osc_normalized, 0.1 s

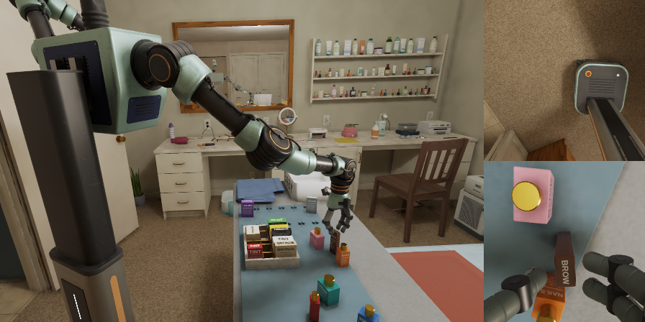R 403 -620 111, 0 0 -100, 80 -60 0, 28, tips 0 -23 145, 12 23 146, -12 22 146. L 374 321 542, 0 0 -100, 0 -100 0, 126, tips 0 75 145, 12 -74 147, -12 -74 147. Base. Camera -466 -708 633, 84 45 -30, 46 -89 -3

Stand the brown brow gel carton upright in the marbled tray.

[0.001, 0.001, -0.035, 0.000, 0.000, 0.000, 0.68, 0.000, 0.000, 0.000, 0.000, 0.000, 0.000, 0.000, 0.000, 0.000, 0.000, 0.000, 0.000, 0.000, 0.000, 0.000, -1.00, 0.000, 0.000, 0.000, 0.000, 0.000, 0.000, 0.000, 0.000, 0.000, 0.000, 0.000, 0.000]
